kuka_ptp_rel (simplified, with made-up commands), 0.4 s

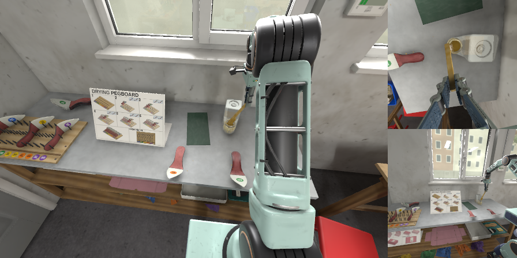R joints -7 42 -15 73 3 63 77, 640 -61 263, 5 -13 -99, 99 12 3, 13. Torso joints 409. Base. Head 6 49. Camera -3 143 763, 66 7 -75, 10 -99 0

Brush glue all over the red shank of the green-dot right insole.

PTP_REL {A1 15.47, A2 -2.58, A3 7.23, A4 10.46, A5 12.93, A6 -3.29, A7 -16.14}
GRIP(9.1)
